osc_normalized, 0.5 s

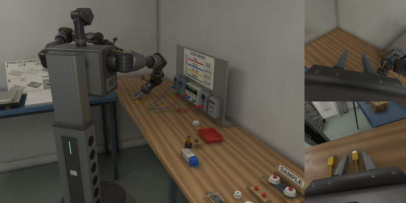R 563 -119 841, -47 68 -57, 82 57 0, 42. L 700 16 1140, 77 -42 -47, -48 -88 0, 42. Base. Camera -1353 -914 1568, 89 31 -35, 32 -95 -2

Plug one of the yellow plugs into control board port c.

[-0.008, 0.006, -0.022, 0.000, 0.000, 0.000, 0.96, 0.004, 0.001, 0.002, 0.000, 0.000, 0.000, 0.24, 0.000, 0.000, 0.000]
